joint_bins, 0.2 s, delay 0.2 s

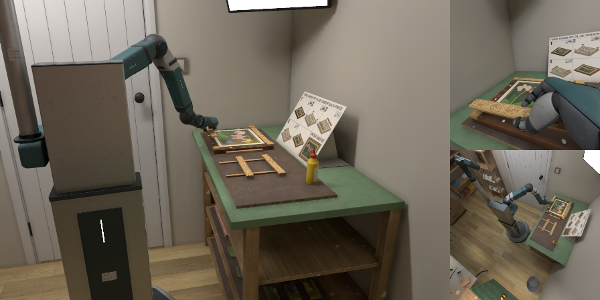R joints 53 59 98 -41 57, 507 -522 90, 74 -14 -66, -8 -99 12, 14, tips 15 26 124, 15 66 126, 7 45 63. Torso joints 691. Base. Camera -1179 -110 562, 91 -27 -32, -29 -96 -1

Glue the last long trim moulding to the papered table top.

128 134 124 125 128 1 128 128 128 128 128 128 128 128 128 128 128 128 128
